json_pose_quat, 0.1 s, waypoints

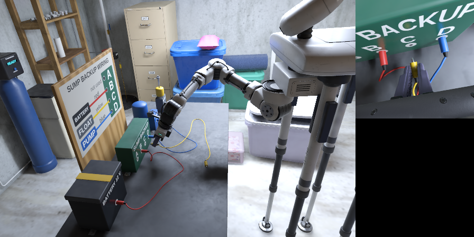R 802 1 58, 46 -8 -88, -16 -99 1, 12. Base. Camera 618 986 776, 5 -86 -51, -100 -2 -7
{"arm": {"position": [0.802, 0.001, 0.058], "rotation": [0.022, 0.967, -0.076, 0.242], "gripper": 0.012}, "base": [0.000, 0.000, 0.000]}

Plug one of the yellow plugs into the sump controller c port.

{"arm": {"position": [0.807, -0.001, 0.058], "rotation": [0.019, 0.968, -0.069, 0.242], "gripper": 0.000}}
